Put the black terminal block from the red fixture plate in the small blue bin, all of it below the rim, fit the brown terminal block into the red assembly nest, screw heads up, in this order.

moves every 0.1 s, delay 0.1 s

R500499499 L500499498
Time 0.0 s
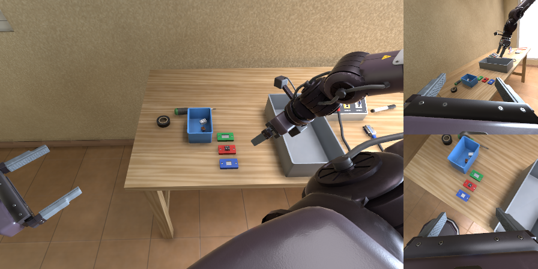C549 R551627359474591533577499563110e605517288 L429600310567507574570529434110e388581181

hold
R499499500500501500500
R498500502500504501500
R497501505499506502500
R495502507499508502500
R493502510499510503500e498506514
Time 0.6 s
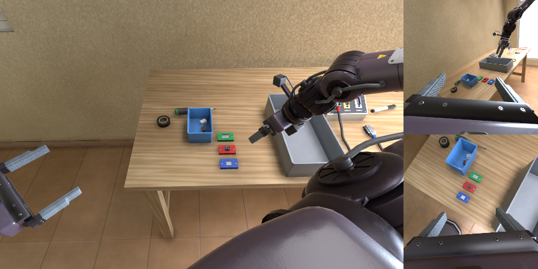C549 R550627361475591534581501558110e606518290 L429599310567507574570529434110e388581181

R491502512499513504500e497507516
R489503513499515505500e498511517
R487503515498517506500e499514518
R486503516498519507500e498516520
R483504518498522509500e497519521
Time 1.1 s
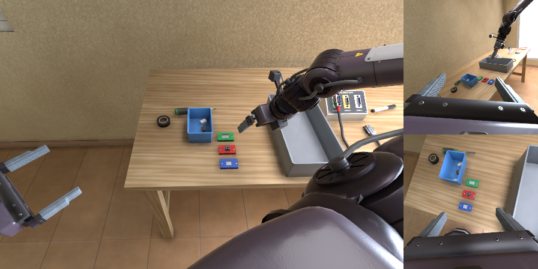C549 R544629369476590538594511533110e605523298 L429599310567507574570529434110e388581181

R482504518498524510500e496521522
R480504518498525511500e496523521
R479504518497527513500e495525521
R479505518496529515500e494527520
R479505518496531516500e494531519
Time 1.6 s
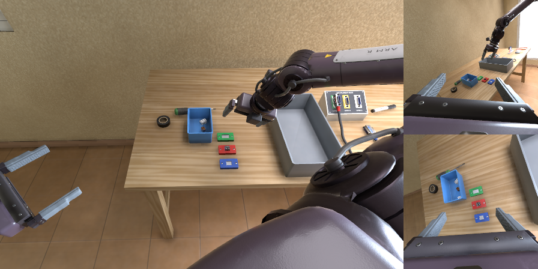C549 R533632380477587544593532485110e603534308 L429600310567507574570529434110e388581181

R480506516496533517500e493533518
R481506516496534518500e492534516
R483508514495535519500e491535514
R485508513494536520500e490535511
R488510511493536520500e490537508
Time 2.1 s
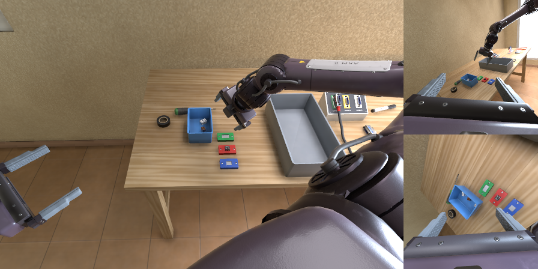C549 R523637389479584550550554432110e599551317 L429599310567507574570529434110e388581180

R491511509493537520500
R495514506493538519500
R496513506493537519500e490537501
R500516503492536518500e490536499
R503518500492536517500e491535496
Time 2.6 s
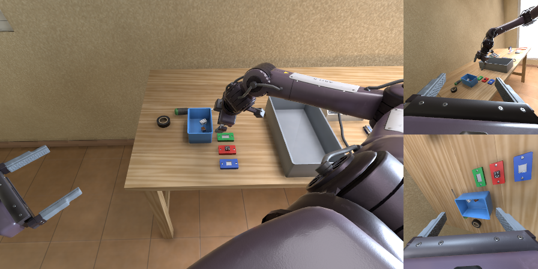C549 R519646394485585551465544417110e594572319 L430600310567507574570529434110e388581180

R504518499493535516500e490533495
R507519497493533515500e491530493
R508519495493532513500e491529492
R509518493494530512500e491525492
R509518493494527510500e492521493
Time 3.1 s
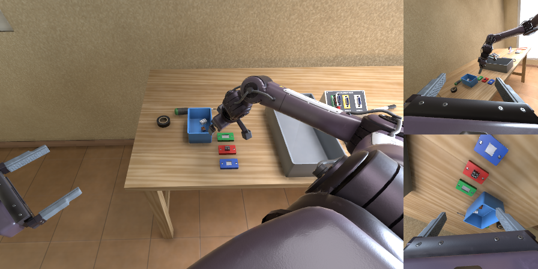C549 R523656393492588547413518453110e590587315 L429599310567507574570529434110e388581180

R509517492494524509500e492519493
R508515492495521507500e493517493
R508514491496518505500e493515493
R507511493497515504500
R505508494498512504500
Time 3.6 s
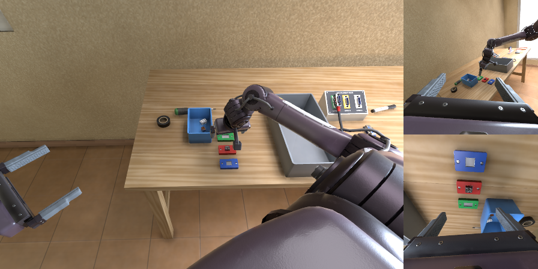C549 R527664390497591541401503486110e587594312 L429600310567507574570529434110e388581180

R504505495498508503500
R502502496499504501500
hold
hold
R500499499500500500500
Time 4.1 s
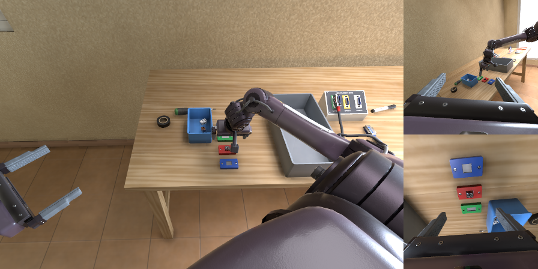C549 R528667389499592539400500497110e586597310 L429600310567507574570529434110e388581180

hold
R500500499500500500460
R501508499500500500460
R501517499500500500460
R501527498
R500532499501501500500
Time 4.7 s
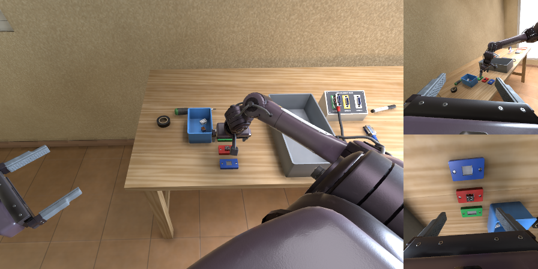C549 R528672389499592538400500497110e586598310 L429600310567507574570529434110e388581180

R500527499
R500517499
R501507499
hold
R500499498500500500460
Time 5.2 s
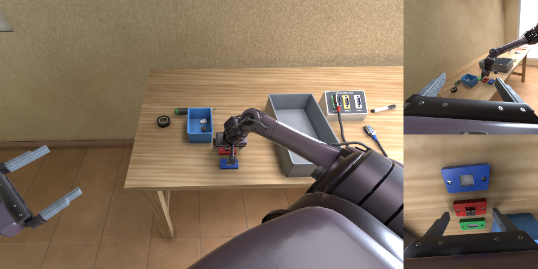C549 R528683389499592539400500498087e584601308 L429600310567507574570529434110e388581180

R500499499500500500460
R500499499500500500460 L500500499
R500499499500500500460
R500499499500500500460
R500499499500500500460
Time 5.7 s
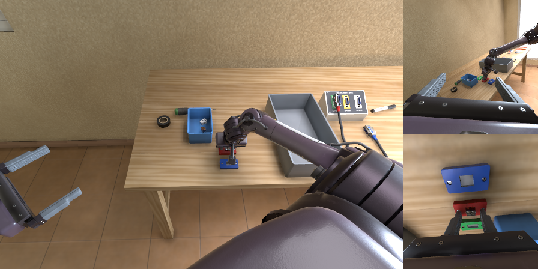C549 R528683389499592539400500498033e584601308 L429600310567507574570529434110e388581180

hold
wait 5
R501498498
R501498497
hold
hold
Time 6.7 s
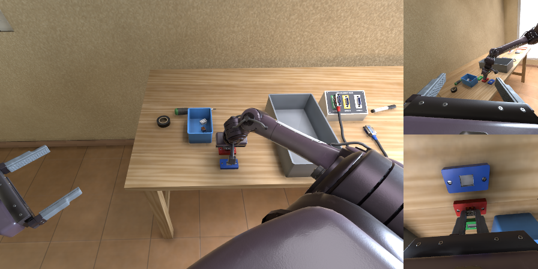C550 R528683388499592539400500498019e584601308 L429600310567507574570529434110e388581180

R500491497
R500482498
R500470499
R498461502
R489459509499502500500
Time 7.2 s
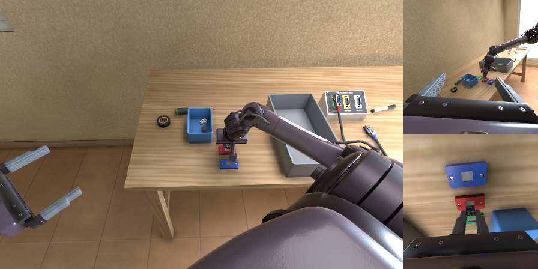C549 R528674389499592539400500498020e585599309 L429600310567507574570529434110e388581180

R481462517498505500500e470504523
R473473526498507500500
R467485531497508500500
R463493532497508500500
R463496532498508500500
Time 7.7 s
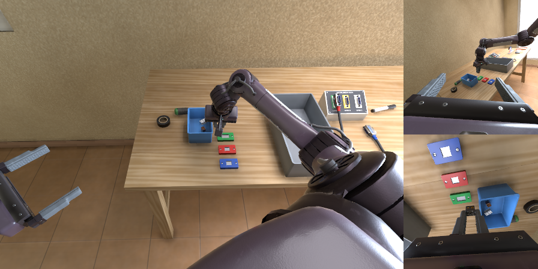C549 R517660400502593535400500507019e568600320 L429600310567507574570529434110e388581181

R466497531498508501500
R469497528499508501500
R477498521500506500500
R486499513500504500500
R494499506
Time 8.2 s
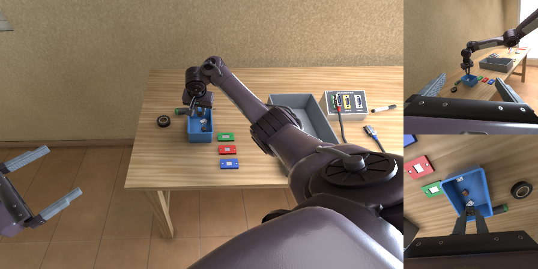C550 R499659415507595530402500521019e543593330 L430599310567507574570529434110e388581180

hold
hold
hold
hold
L500501499
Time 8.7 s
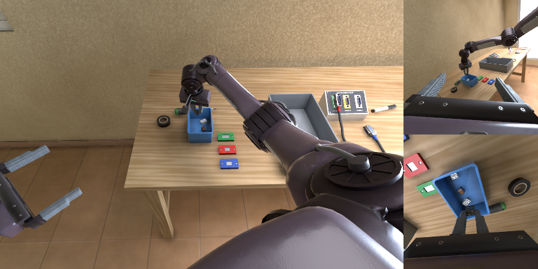C550 R497659417507595530403500523019e540591331 L430599310567507574570529434110e388581180

Re496500502 L500504499e500506503
R500498498e496504503 L501508498e500510503
Re497508503 L501510498e500513502
Re496510503 L500512499e500515503
Re496511503 L500515499e500518503
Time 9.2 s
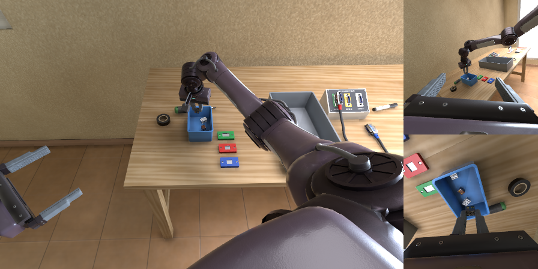C550 R497655418507595531403500523019e540591332 L430600310567507574570529434110e388582180

Re495513503 L501518499e500520503
Re495513503 L501519499e500521503
Re494512504 L500519499e500520503
Re494512504 L500519498e500520502
Re493512504 L500519498e500521502
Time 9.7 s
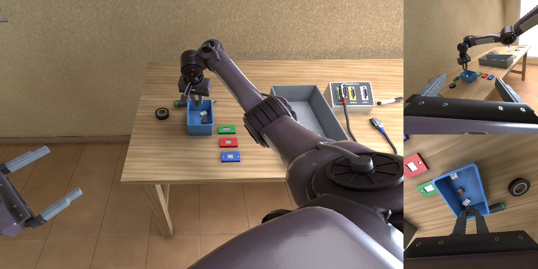C550 R497646418507595531403500523019e540588333 L430600310567507574570529434110e388582180

Re493512504 L501517499e500521503
Re493510503 L501516499e500519503
Re494508503 L501513499e500515503
R501499498e495505503 L500511498e500513503
R501500498e496504502 L500509498e500510502
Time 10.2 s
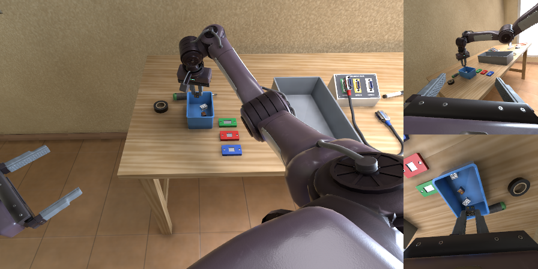C550 R497635418507595530403500523019e537585334 L430600310567507574570529434110e388581180

Re496502501 L500506499e500507503
hold
hold
hold
R500504495501498500500
R500510492502494500500
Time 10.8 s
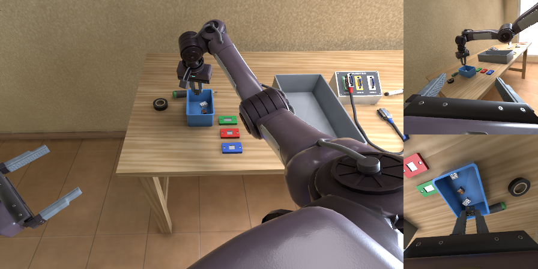C550 R497633418507595530403500523019e537584335 L430600310567507574570529434110e388581180

R500518488502490500500
R500524485503487500500
R500529483504486500500
R499531483504486500500
R499530486503489500500
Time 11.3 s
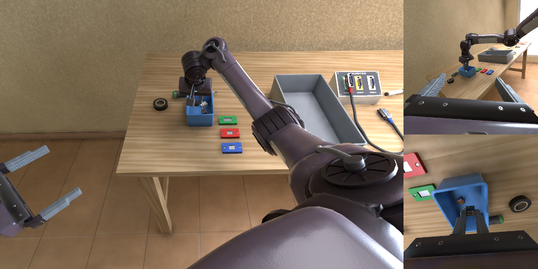C550 R497644412501593536400500504019e546594330 L430600310567507574570529434110e388582180

R500527491502493500500
R500519496
R500511499501499500510
R501505499500500500507
R501501498500500500500 L501499498
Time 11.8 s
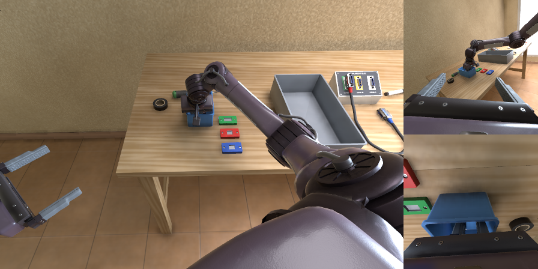C550 R496657408497592539400500492019e554599325 L429600310567507574570529434110e388582180

hold
hold
hold
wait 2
R500489499
R500478499500501500503
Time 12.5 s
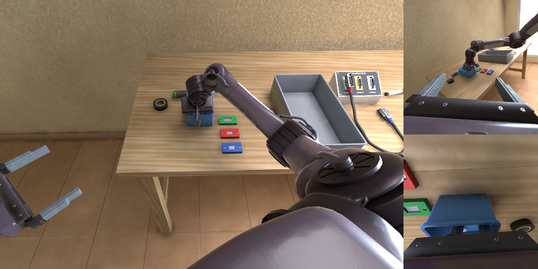C550 R497658408497592539400500492026e554599325 L430600310567507574570529434110e388581180

R501468500500504500500
R502464500500508500500
R503475501500514500500
R503490502500517500500
R503497503501518499500
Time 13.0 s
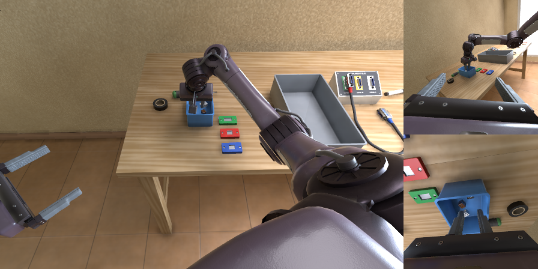C549 R497643409501592539400500504029e548597328 L430600310567507574570529434110e388582180

R503498503501519499500e483501500
R504499501500519500500
R504499500500518500500
R504498501501518499500
R503499502501518499500
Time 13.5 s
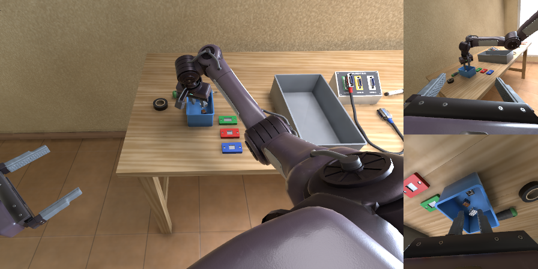C550 R499643411516592537408500538029e540598327 L430600310567507574570529434110e388581180

R503499502501518500500
R503498501501518500500
R504499500501518500500
R504499501501518500500
R503499501501518499500
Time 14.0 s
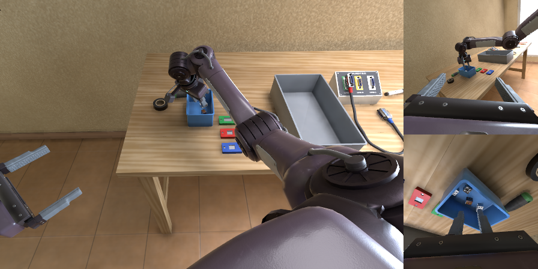C550 R501643412528591530427500568029e535595328 L430600310567507574570529434110e388581180

R503499501501518499500
R503502500501518500500
R503505500501516500500
R502511499500509500500
R501514499500504500500
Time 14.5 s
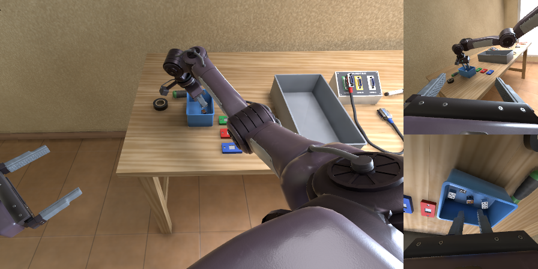C550 R502644413537591520454500589029e530591331 L430600310567507574570529434110e388581180

R500509499
R501502498
hold
R501499498
hold
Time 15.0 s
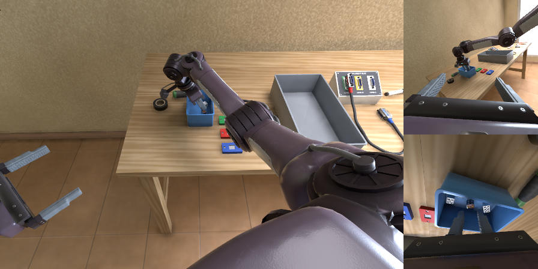C550 R502649413538591518457500590029e529590331 L430600310567507574570529434110e388581180

R500500498
R500505498
R500510498
R501515498
R500518498
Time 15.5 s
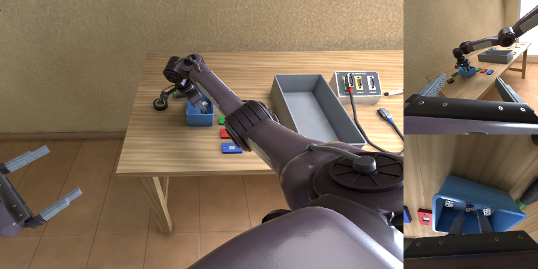C550 R502652414538591518457500590029e529590331 L430600310567507574570529434110e388581180

R500516498
R501510498
hold
R501500498
hold
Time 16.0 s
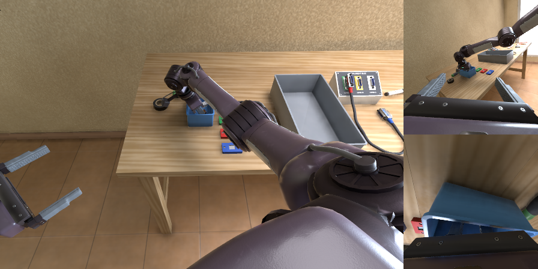C550 R502659414538591518457500590029e528590331 L430600310567507574570529434110e388581180

R501499498501500500471
hold
hold
hold
hold
hold
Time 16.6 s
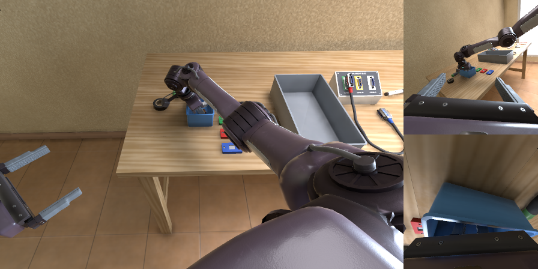C550 R502659414538590519457500590019e528590330 L430600310567507574570529434110e388581180

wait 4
R501499497e496495502
hold
R501499497
hold
hold
R501496498
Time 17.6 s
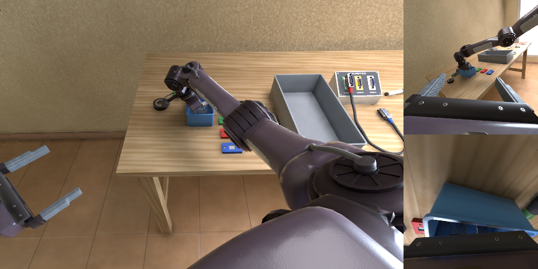C550 R502659413538590519457499590019e528589331 L430600310567507574570529434110e388581180

R501492498
R501487498499499500500
R501484497499497500500
R501480497499494500500
R501478497499491499500
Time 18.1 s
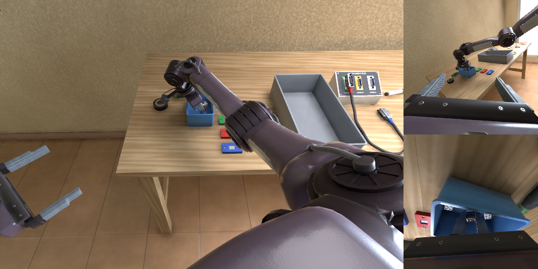C550 R502653413538591519454500589019e529590331 L430600310567507574570529434110e388581180

R502476497498486498500
R503477497497482496500
R503477496496478495500
R504479494496473494500e503502500
R506482492496471493500e504505498
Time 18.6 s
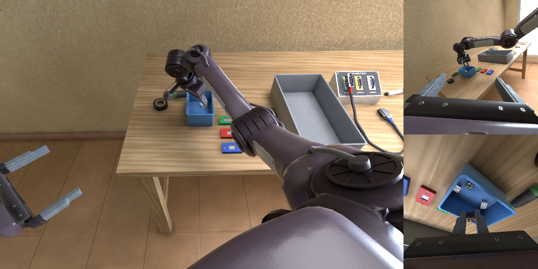C550 R503641412535589528427508568019e533593330 L430600310567507574570529434110e388581180

R508486492496470492500e506511493
R508491491496469490500e510516489
R509495490496469489500e513518487
R510497489497469489500e517517487
R512499489497469488500e520515487
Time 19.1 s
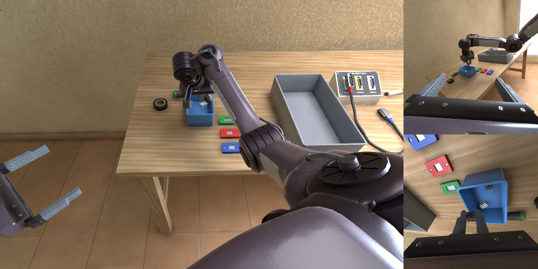C550 R507635408530586541405526515019e537601324 L430600310567507574570529434110e388581180

R512499489498470487500e522513488
R512499489498471486500e525511488
R513499489498471485500e528508489
R513498488499471485500e531505490
R513498488499471484500e533502491
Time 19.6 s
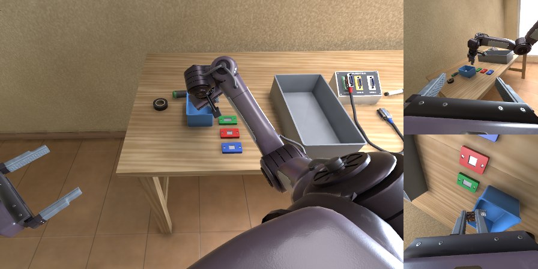C549 R514635403525580554422550462019e550609316 L430600310567507574570529434110e388581180

R513499488499472483500e536497492
R512498489500472483500e540491495
R512497489501472482500e544481500
R512498489501473481500e546469506
R512498489501474481500
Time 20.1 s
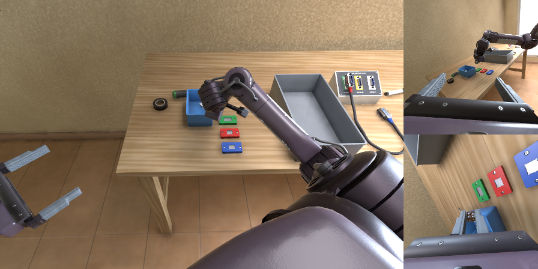C549 R520635397518573566473568432019e572606312 L429599310567507574570529434110e388582180

R511500490501475480500
R510502490502475479500
R509504490503475479500
R508505490503476479500
R508507491503477478500
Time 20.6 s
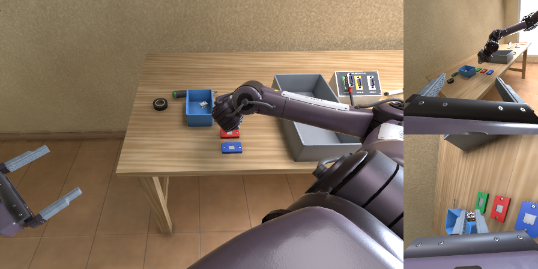C549 R525636392511564576534569437019e593578317 L429600310567507574570529434110e388582180

R507509492504477477500
R505510492505478477500
R504510493505479477500
R503510495506480477500
R502510496506481477500
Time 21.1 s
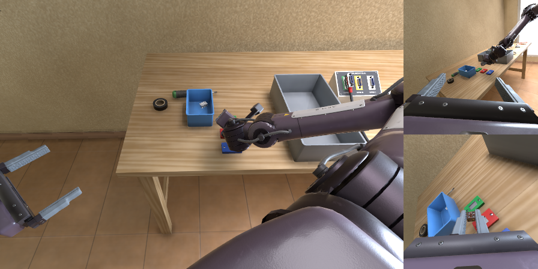C549 R528643388504555583582546466019e598562318 L429600310567507574570529434110e388582181

R502510497507483477500
R501510498507485478500
R499510499506487481500
R498510499505489485500
R499509498504492488500
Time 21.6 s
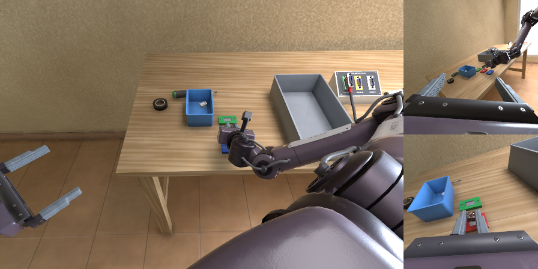C549 R529650387498544590600509498019e595573317 L429600310567507574570529434110e388582181

R499507499503495491500
R499505499502497495500
R500504499
hold
R500500498
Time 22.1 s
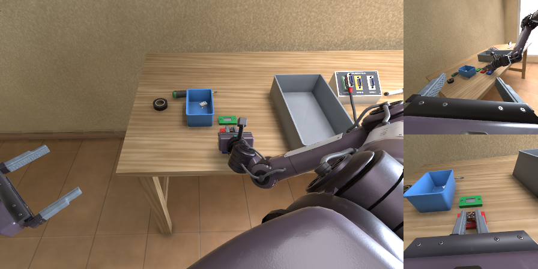C549 R528653387497542591600500503019e594577317 L429600310567507574570529434110e388582181

hold
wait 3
R500499500
R499499500
hold
R500499499
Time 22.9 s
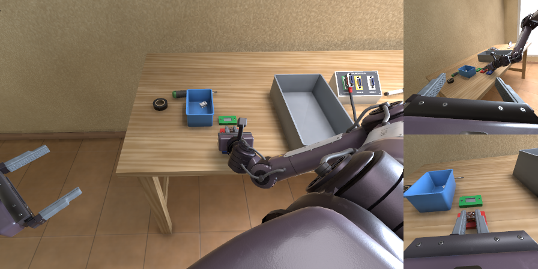C549 R528653387497542591600500503019e594577317 L429600310567507574570529434110e388582181

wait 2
R500500499
R500502500
R501503501
R501504501
R500504499
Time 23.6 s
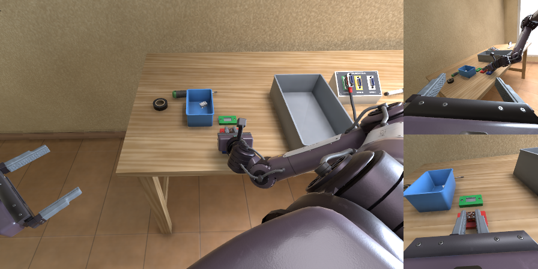C549 R528654388497542591600500503019e594578317 L429600310567507574570529434110e388582181

R500504498
R500504499
hold
hold
hold
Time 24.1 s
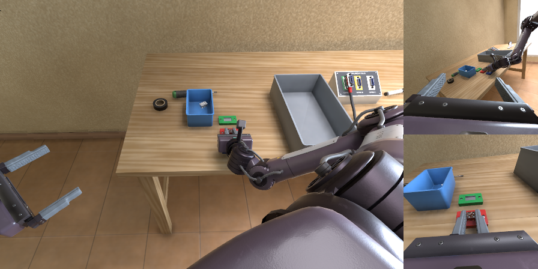C549 R528656388497541591600500503019e593580317 L429600310567507574570529434110e388582181

R500499499500500500500
hold
hold
hold
R500499499500500500515
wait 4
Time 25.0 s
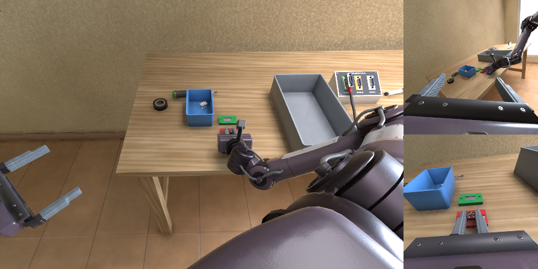C549 R528656388497542591600500503019e593579317 L429600310567507574570529434110e388582181

hold
R501498499
R501492499
R500484498498500500500
R500476495494500500500
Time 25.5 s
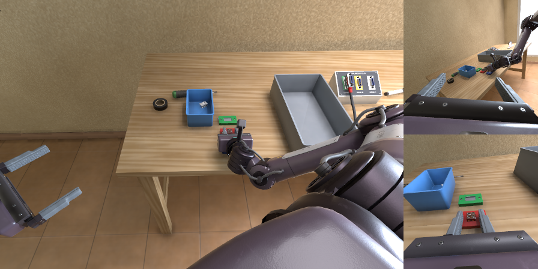C549 R528654388497542591600500503034e593578317 L429600310567507574570529434110e388582181

R500472491491500500500
R499474488489500499500
R499479488489500499500
R500482489489500500500
R501483488488500500500
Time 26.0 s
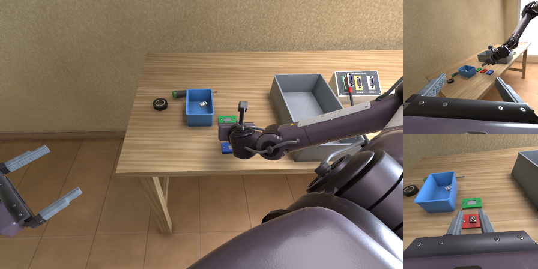C549 R528642384497556583600500503034e599557317 L429600310567507574570529434110e388582181

R502481487487500500500
R502481487487500499500
R502484490490500499500
R502489493493501500500
R501495495496501500500
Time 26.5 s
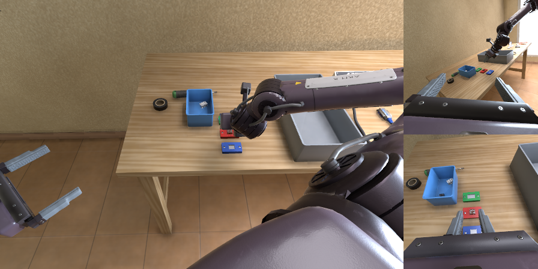C549 R528632378497572570600500504034e600548316 L429600310567507574570529434110e388582181

hold
hold
hold
R500499499
hold
